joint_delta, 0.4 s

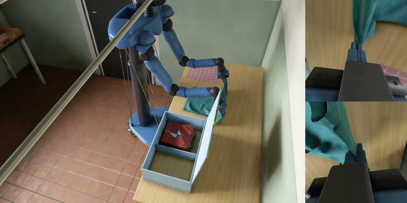R joints -1 26 81 0 -84 -89, 675 -209 83, 39 0 -92, 92 0 39, 7. L joints -5 22 87 -2 -88 -85, 639 170 75, 36 0 -93, -93 0 -36, 2. Torso joints 657. Base. Camera 683 -1527 1469, -29 65 -70, 93 35 -7

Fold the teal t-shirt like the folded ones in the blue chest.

R504563350498567499499 L506551386506516496498 B500500500
